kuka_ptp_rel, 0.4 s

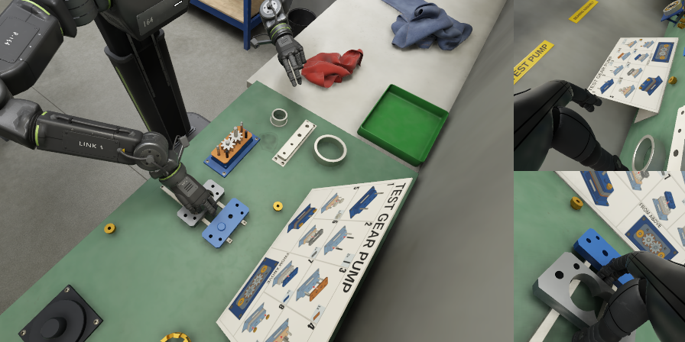R joints 89 69 -113 106 49 -42 59, 530 -334 29, 0 0 -100, 100 0 0, 68, tips 12 -1 104, 20 80 106, 5 80 105, -8 34 56, -18 33 49. L joints 102 49 -124 125 -19 -42 94, 540 71 165, 67 -20 -72, -47 64 -61, 80, tips 13 7 104, 20 -85 106, 5 -86 105, -9 -34 55, -19 -34 49. Torso joints 727. Base. Camera 779 -466 690, -25 40 -88, 80 59 4

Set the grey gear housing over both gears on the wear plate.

R: PTP_REL {A1 0.03, A2 -0.09, A3 0.05, A4 -0.10, A5 0.13, A6 -0.04, A7 -0.08}
R: GRIP(59.1)
R: SET_thumb({thumb_x 0.9, thumb_y 5.5, thumb_z 0.0})
R: SET_index({index_x 0.0, index_y -3.3, index_z 0.0})
R: SET_middle({middle_x 0.0, middle_y -4.4, middle_z 0.0})
L: GRIP(79.4)
